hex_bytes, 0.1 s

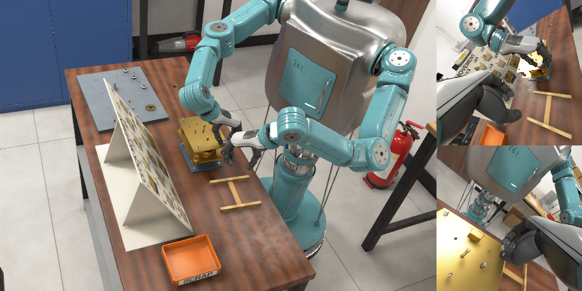R 134 921 1014, 5 100 1, 97 -5 22, 11, tips 15 34 124, 24 60 125, 6 60 124. L 168 861 864, 0 100 0, 92 0 -39, 33, tips 16 -23 124, 21 -71 126, 4 -71 126. Base. Camera 1892, 8 68 73, 99 -12 0

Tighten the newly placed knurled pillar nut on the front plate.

8027FF8058077E9A15FFF7FF8177F97FF7EE7F9800800800800800800800800800A5B800800800800800800800800800800800800
